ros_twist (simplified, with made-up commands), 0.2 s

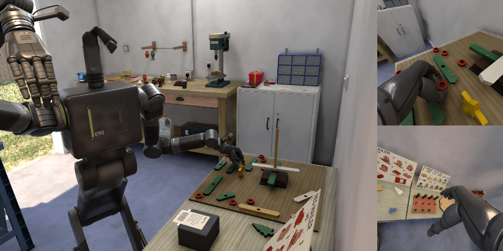R 438 -263 603, 0 0 -100, 100 0 0, 96, tips 15 -12 123, 21 106 124, 4 106 125, -13 107 122, -28 104 102. L 160 634 30, 48 13 -87, 27 -96 0, 22, tips 15 -20 124, 15 -71 126, 6 -44 74, -10 -40 66, -21 -39 59. Base. Camera 1117 -381 739, -77 55 -33, 60 80 -4

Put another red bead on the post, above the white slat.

right_twist: {linear: {x: 0.000, y: 0.000, z: 0.000}, angular: {x: 0.00, y: 0.00, z: 0.00}}
right_gripper: {position: 0.096}
right_thumb: {thumb_x: 0.000, thumb_y: 0.000, thumb_z: 0.000}
right_index: {index_x: 0.000, index_y: 0.000, index_z: 0.000}
right_middle: {middle_x: 0.000, middle_y: 0.000, middle_z: 0.000}
right_ring: {ring_x: 0.000, ring_y: 0.000, ring_z: 0.000}
right_little: {little_x: 0.000, little_y: 0.000, little_z: 0.000}
left_twist: {linear: {x: -0.002, y: 0.000, z: -0.024}, angular: {x: 0.00, y: 0.00, z: 0.00}}
left_gripper: {position: 0.015}
left_thumb: {thumb_x: 0.000, thumb_y: -0.012, thumb_z: 0.000}
left_index: {index_x: 0.001, index_y: 0.022, index_z: 0.000}
left_middle: {middle_x: 0.000, middle_y: 0.000, middle_z: 0.000}
left_ring: {ring_x: 0.000, ring_y: 0.000, ring_z: 0.000}
left_little: {little_x: 0.000, little_y: 0.000, little_z: 0.000}
cmd_vel: {linear: {x: 0.000, y: 0.000}, angular: {z: 0.00}}
